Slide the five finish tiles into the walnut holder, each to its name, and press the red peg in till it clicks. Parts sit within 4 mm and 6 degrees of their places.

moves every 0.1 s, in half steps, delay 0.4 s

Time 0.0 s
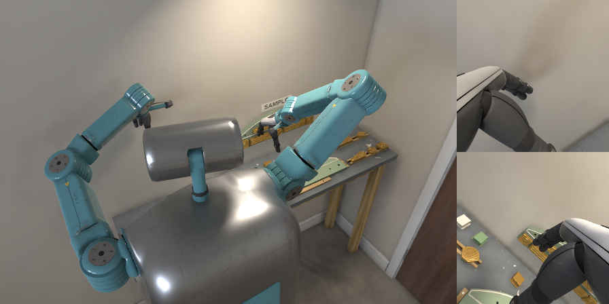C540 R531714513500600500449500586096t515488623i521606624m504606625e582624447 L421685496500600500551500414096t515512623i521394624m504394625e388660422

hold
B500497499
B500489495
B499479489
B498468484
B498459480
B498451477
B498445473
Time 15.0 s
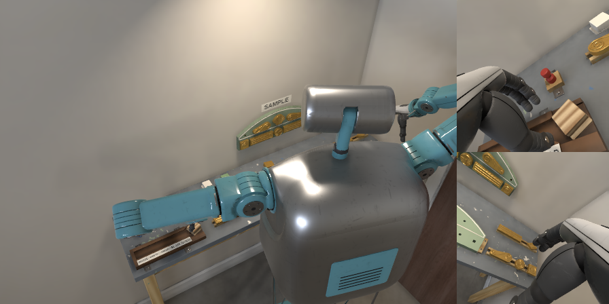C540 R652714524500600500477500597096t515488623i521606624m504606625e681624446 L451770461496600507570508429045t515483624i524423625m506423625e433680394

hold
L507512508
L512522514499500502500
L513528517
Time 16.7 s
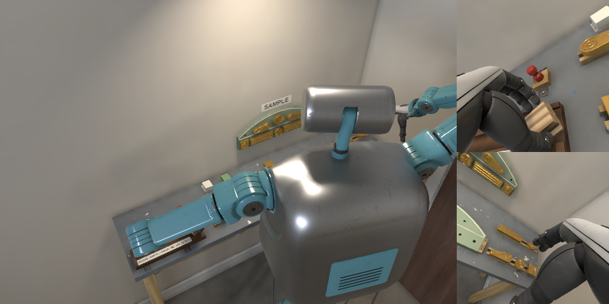C540 R652714524500600500477500597096t515488623i521606624m504606625e681624446 L456778466493599510577512438043t515482624i524424625m506424625e437699396

Lt501487497i500506499m500506499
Lt503468490i499512497m500513495
L500498500t505459483i498520493m499519492
L500484500t504462484m499519492
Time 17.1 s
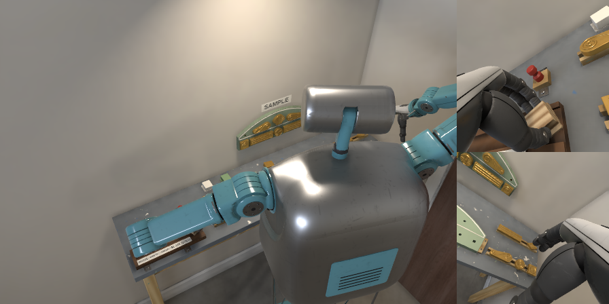C540 R652714524500600500477500597096t515488623i521606624m504606625e681624446 L456778466493599510577512438034t515477624i523428625m506429625e437699396

L500468500500504500500i498522493m499520492
L501466498499518502500i498521494
L501474498498534503500t504465485i498519494m500518493
L501494498499542504500t503468487i498517495m500516494
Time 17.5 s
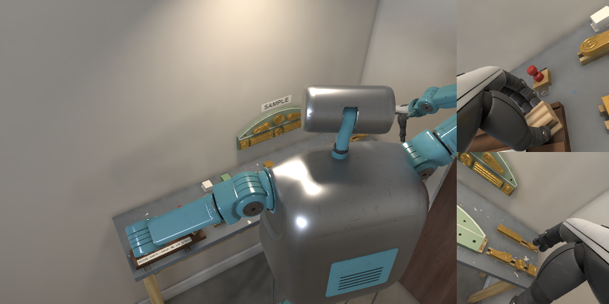C540 R652714524500600500477500597096t515488623i521606624m504606625e681624446 L456778466493599509577511438030t516474624i524429625m506429625e437699396

L501510498500544503500t503471489i498516496m500515495
L501518498499534502500t502473491i498515497m499514496
L501518498500522500500t502474492i498514497m499513496
L501512498500510500500t502476492i498513496
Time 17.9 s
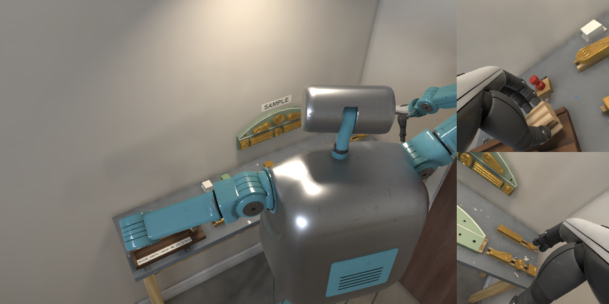C540 R652714524500600500477500597096t515488623i521606624m504606625e681624446 L456772466493599510565512425029t515474624i524430625m506430625e434691395

Lt502477493i499512497m500512496
Lt502478493i499511497m500511496
Lt502477493i499512497
L499502502t502476493
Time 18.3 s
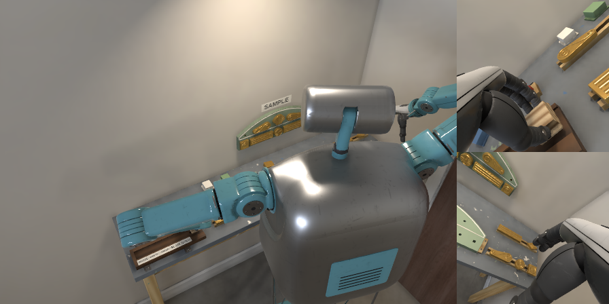C540 R652714524500600500477500597096t515488623i521606624m504606625e681624446 L457775466494599511548513413030t515474624i524429626m506429625e434686394

L500506500502502501500t502475492i498513497m500512496
L502512497500502503500t502474492
L504512495
L502508494
L500504493
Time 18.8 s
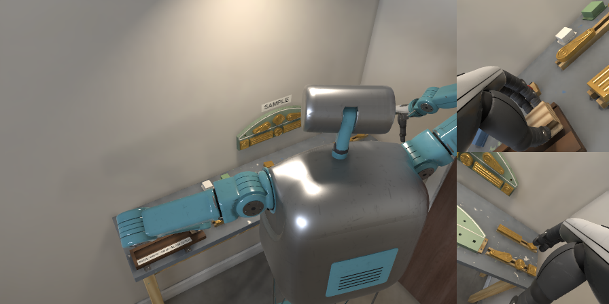C540 R652714524500600500477500597096t515488623i521606624m504606625e681624446 L457776465494599511547513413030t515475624i524430625m506430625e434687394

L499504494497500498500
L497506500488500493500
L498508503480500490500
L495506504484500491500
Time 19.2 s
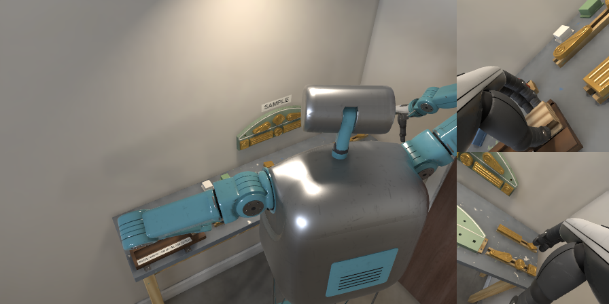C540 R652714524500600500477500597096t515488623i521606624m504606625e681624446 L457778465493599511546513412030t515475624i523430625m507430625e434688394

L493502500492500494500t502476492
L483500493
L474502488
L467502484
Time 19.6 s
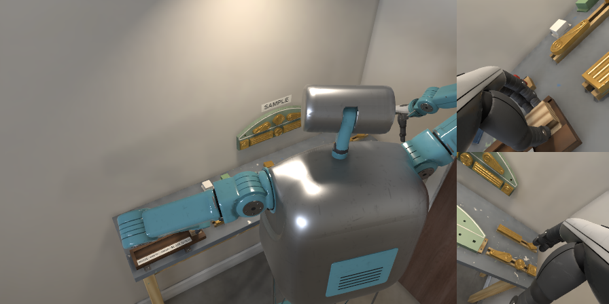C540 R652714524500600500477500597096t515488623i521606624m504606625e681624446 L456779464497600504547505412030t515474624i523429625m507429625e434688394

L464500481
L467500481
L473500486
L483500490
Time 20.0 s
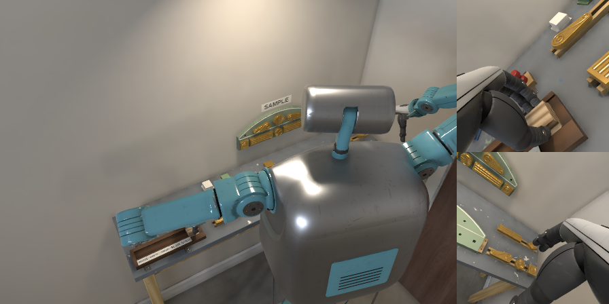C540 R652714524500600500477500597096t515488623i521606624m504606625e681624446 L453779463499600500547501412030t515474624i523429625m507429625e433685394

L488500493
hold
hold
hold
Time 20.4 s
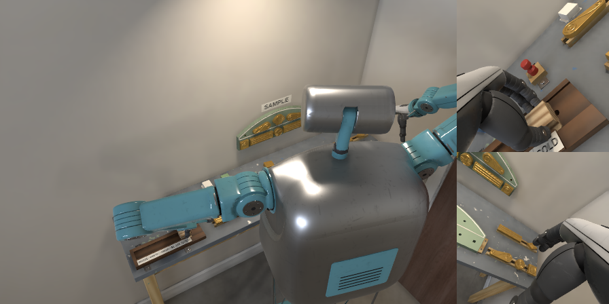C540 R652714524500600500477500597096t515488623i521606624m504606625e681624446 L447779460499600500547501412030t515474624i523429625m507429625e433679394

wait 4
Lt501488497i500506499m499506498
Lt500499500i500501500m500501500
Lt500501500i500499500m500499500
Lt500501500i500498500m500498500
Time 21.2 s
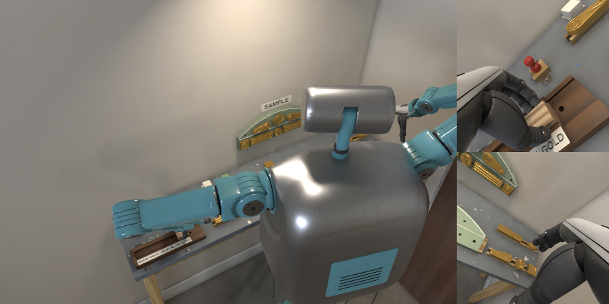C540 R652714524500600500477500597096t515488623i521606624m504606625e681624446 L445779459499600500547501412030t515474624i523429625m507429625e432678394

Lt500501500i500497500m500498500
Lt500502500i500497500m500497500
Lt500508500i500495500m500494500
Lt500506500i500497500m500496500
Lm500498500
hold
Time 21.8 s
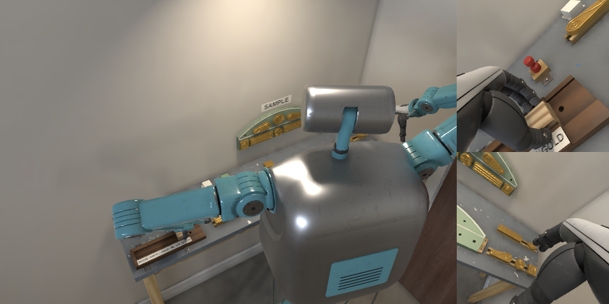C540 R652714524500600500477500597096t515488623i521606624m504606625e681624446 L445779459499600500547501412036t515477624i524426626m506427625e432678394

L502492501500502500500
L502476507500504500500
L507466525500516500500
L516468549500534500500
L520476567500546500500
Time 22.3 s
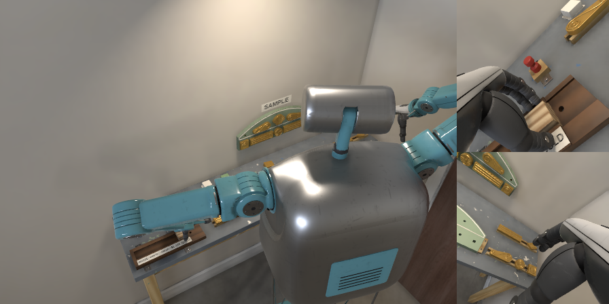C540 R652714524500600500477500597096t515488623i521606624m504606625e681624446 L445779459499600500547500412046t515483624i524423626m507422625e432678394

L522482575500550500500
L522488578500552500500
L522492578500552500500
L522494578500552500500
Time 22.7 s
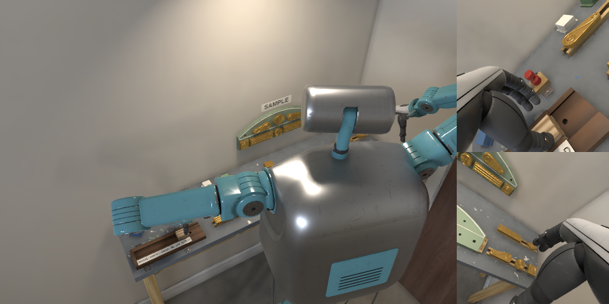C540 R652714524500600500477500597096t515488623i521606624m504606625e681623446 L446774462499600500539500408046t515483624i524423626m507422625e432675394

L523498577500552500500e507552552
L524502579500554500500
L526504583500556500500
L528508587500560500500
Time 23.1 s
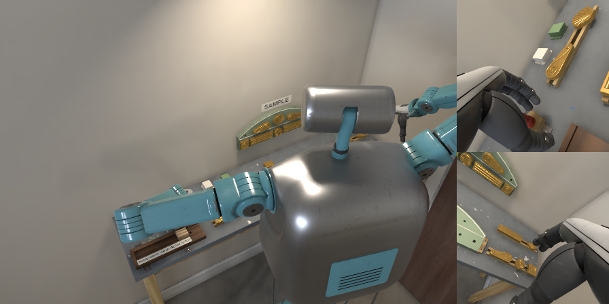C540 R652714524500600500477500597096t515488623i521606624m504606625e681624446 L452771480499600500499500400046t515483624i524423626m507422625e433685397

L528510590500562500500
L528510590500562500500
L527510584500558500500
L523510577502552501500
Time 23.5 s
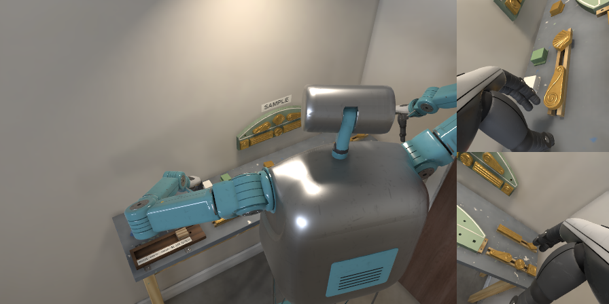C540 R652714524500600500477500597096t515488623i521606624m504606625e681623446 L457771497499600500461499408046t515483624i524423626m507422625e435697410

L518510560502540501500
L512508541500528500500
L503506522499516502500
L501502508
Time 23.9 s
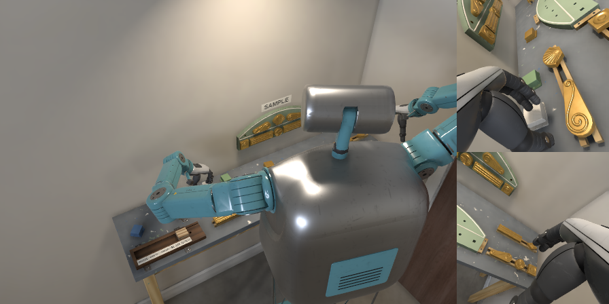C540 R652714524500600500477500597096t515488623i521606624m504606625e681623446 L463773516500600499425500434046t515483624i524423626m507422625e446707434

L499500502
hold
hold
hold
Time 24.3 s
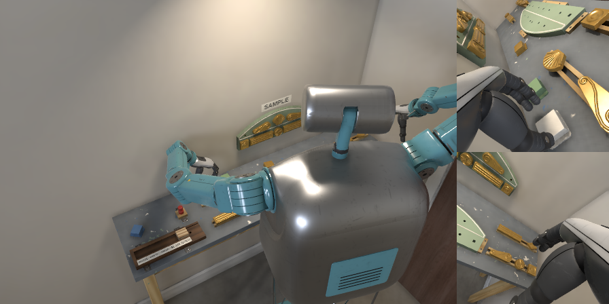C540 R652714524500600500477500597096t515488623i521606624m504606625e681623446 L467775526501600499412500453046t515483624i524423626m507422625e457708452

L498512499
L498524499
L498528499
L497526500
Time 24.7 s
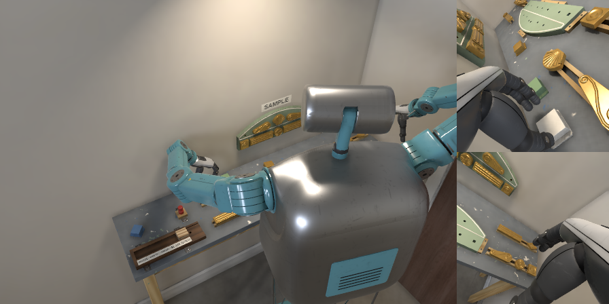C540 R652714524500600500477500597096t515488623i521606624m504606625e681623446 L466774526500600499412500453046t515483624i524423626m507422625e457707452

L500522500
L500516500502502501500
L500510500
L500504500500500500500
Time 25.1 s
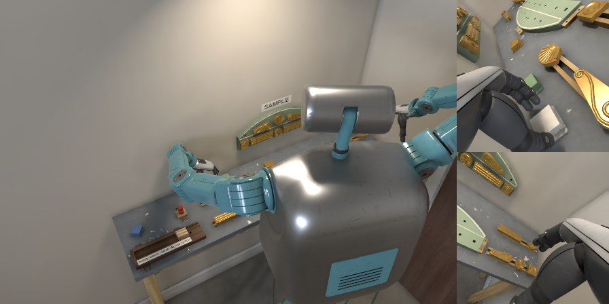C540 R652714524500600500477500597096t515488623i521606624m504606625e681623446 L466779526500600499412500453046t515483624i524423626m507422625e459709453

hold
hold
Lt500496500i500503500m500503500
Lt500494500i500509500m500509500
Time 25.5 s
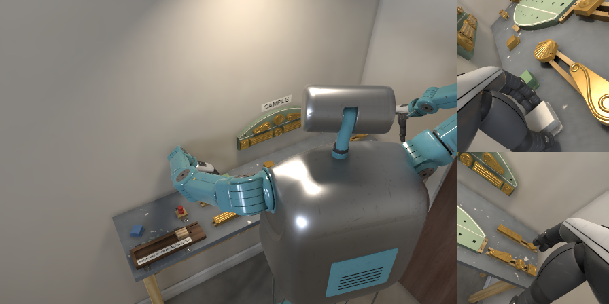C540 R652714524500600500477500597096t515488623i521606624m504606625e681623446 L466782526500600500411500454046t515483624i524423626m507422625e462710455

Li500506500m500510500
Lt500495500i500506500m500505500
Lt500500499i500502500
Lt501484496i499509498m500507497
Lt503470490i498515495m499514494
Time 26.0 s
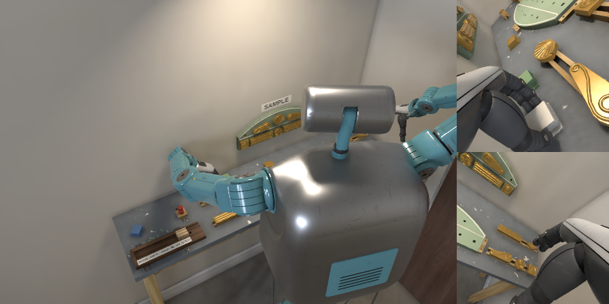C540 R652714524500600500477500597096t515488623i521606624m504606625e681623446 L466782526500600500411500454036t515479624i524428626m507428626e462710455

Lt504461485i498520493m499518492
L500496500t504463486i498519494
L500482500m499518493
L499466494500496500500t504465487i498518494m499517493
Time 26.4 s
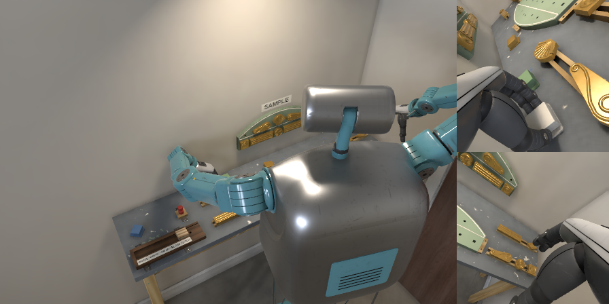C540 R652714524500600500477500597096t515488623i521606624m504606625e681623446 L466782526500600500411500454031t515477624i524431626m507431625e462710455

L495460476501482498500t504468489i498517495m499515494
L492460457502468497500t503471491i498515496m499513496
L491466441502456497500t503474492i498513496m499512496e424486387
L490476429504446495500t503476493m500511496
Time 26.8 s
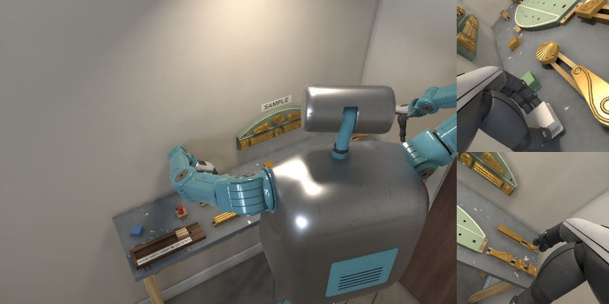C540 R652714524500600500477500597096t515488623i521606624m504606625e681623446 L466780526500600500412500453030t515476624i524432625m506431625e461709454

L490488419504442495500t502478494i499512497m500511496
L489492417504440495500t502479494i499511497
L490496419505440496500m499510497
L493500421505442496500e479458410
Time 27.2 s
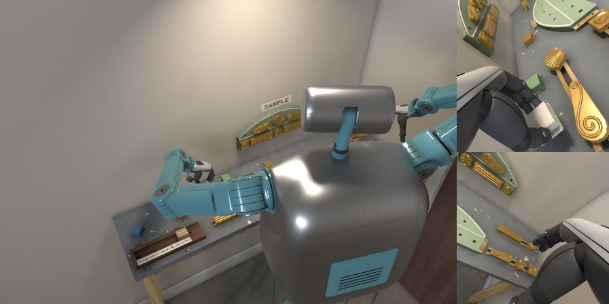C540 R652714524500600500477500597096t515488623i521606624m504606625e681623446 L464772516500600501427501432030t515476624i524431625m506431625e447708436

L495502425504446495500t503477493i498512497m499511496e493476418
L494504431505446496500t503476493i498513497m500512496e500486428
L491508431504446498500t503475493
L490514426503444500500i499514496
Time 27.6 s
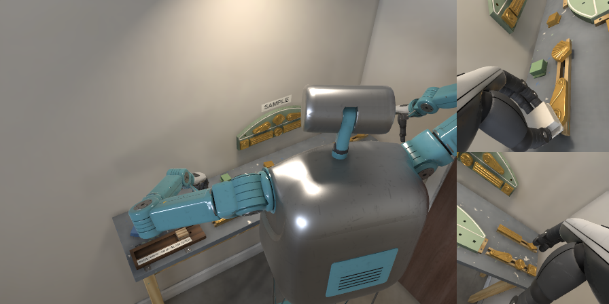C540 R652714524500600500477500597096t515488623i521606624m504606625e681623446 L461771499500600505463505407030t515477624i524431625m506431625e436699412

L491516421504442501500t502475493
L491516424506444502500
L490516433506448502500t502476493i498512496m499511496
L492514450503460502500
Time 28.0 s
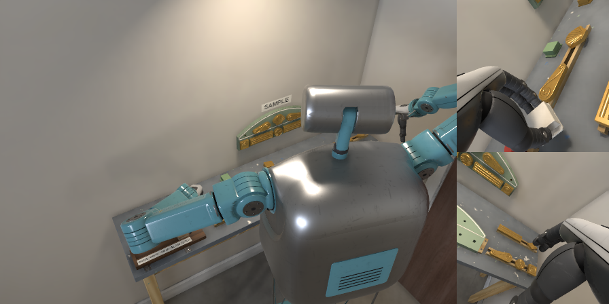C540 R652714524500600500477500597096t515488623i521606624m504606625e681623446 L459772484500600508501508400030t515476624i523431626m507431625e435694396

L494510464502472501500
L497506480500486500500
Lt503474492i499513497m499512496
hold
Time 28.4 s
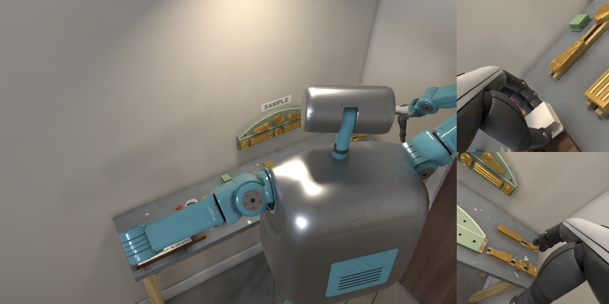C540 R652714524500600500477500597096t515488623i521606624m504606625e681623446 L457775469495599512539513409030t515477624i524432625m507431625e437693387

hold
L500508500498500499500
L498514499497500498500
L500514497t502476493m500511496
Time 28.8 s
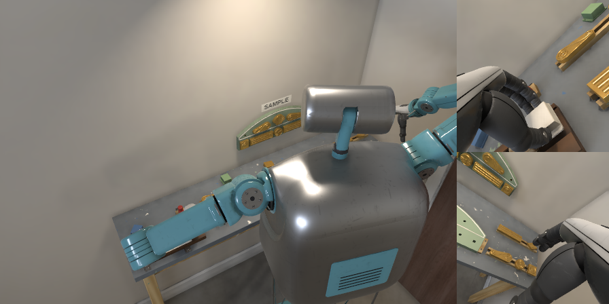C540 R652714524500600500477500597096t515488623i521606624m504606625e681623446 L457776466494599512547513413030t515477624i524432625m506431625e438694384

L501508496
L500504493
L499502494497500498500
L498506499488500493500t502477494i498512497
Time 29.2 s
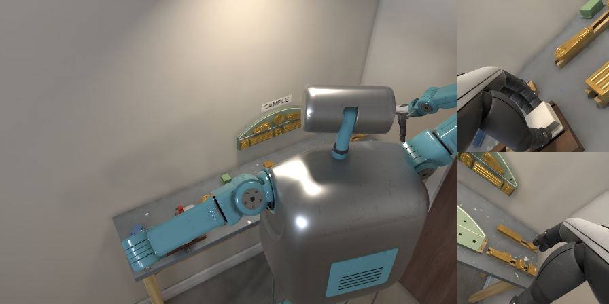C540 R652714524500600500477500597096t515488623i521606624m504606625e681623446 L457778465495599510547512412030t515477624i524432625m506431625e439696384

L496508502481500489500
L496506502484500491500
L493504500491500496500t502479494m499511496
L483502493
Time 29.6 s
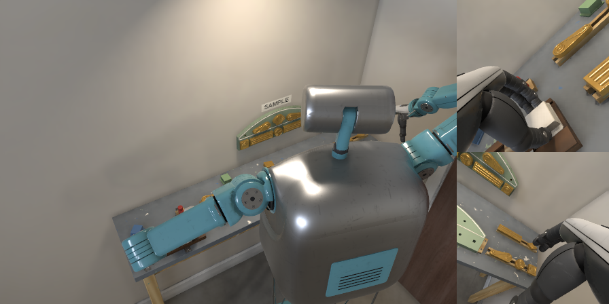C540 R652714524500600500477500597096t515488623i521606624m504606625e681623446 L457778465496600509547510412030t516476624i524431626m507431625e439696383

L473502486498500499500i499512497m499510497
L466502482
L464502481t501478494
L466500482
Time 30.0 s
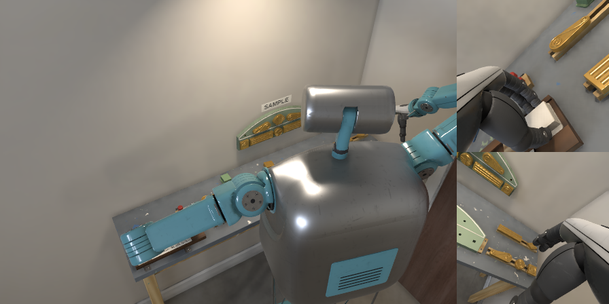C540 R652714524500600500477500597096t515488623i521606624m504606625e681623446 L455779465501600500547499412030t515477624i524431626m507431625e437694387

L472500484
L481500489
L489500492
Lt502479495i498511497
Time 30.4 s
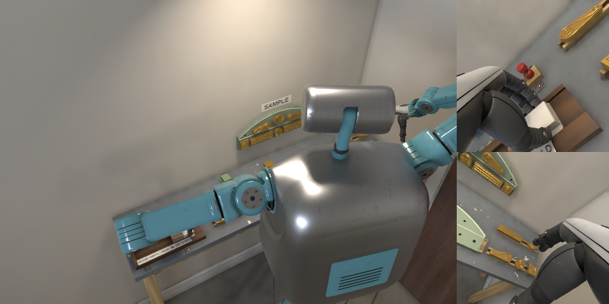C540 R652714524500600500477500597096t515488623i521606624m504606625e681623446 L449779461501600499547499412030t515477624i524431626m507431625e434685389

L498502499
hold
hold
L498500499
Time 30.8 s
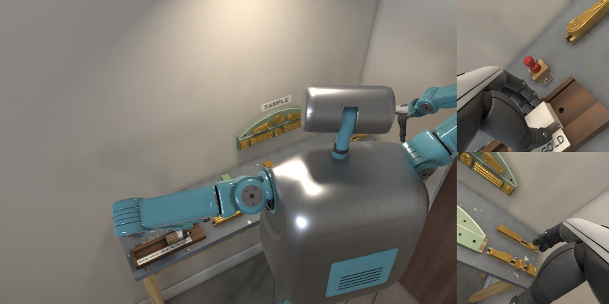C540 R652714524500600500477500597096t515488623i521606624m504606625e681623446 L445779459501600499547499412030t515476624i524431626m506431625e432677394

R500504500e515520493 Le497490510
R500514500e525544489 L500498500e494482525
R500524500e527556490 Le493476540
R499530502e521558491 Le496474546
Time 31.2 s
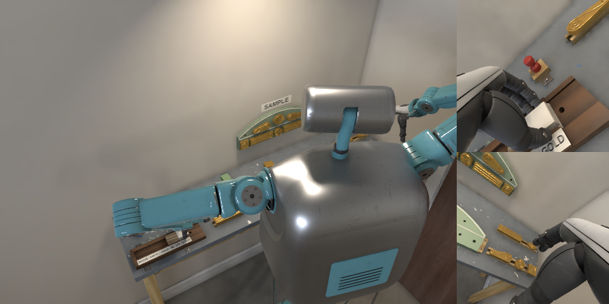C540 R652714524500600500477500597096t515488623i521606624m504606625e681623446 L445779459501600499547499412031t515477624i523431625m506431625e432677394

R499534502e518560493 Le498476543
R500536500e513558492 Lt502480494m500509497e502478538
R500534500e509554494 Le505482534
R500532500e508548496 L500500500e506486526
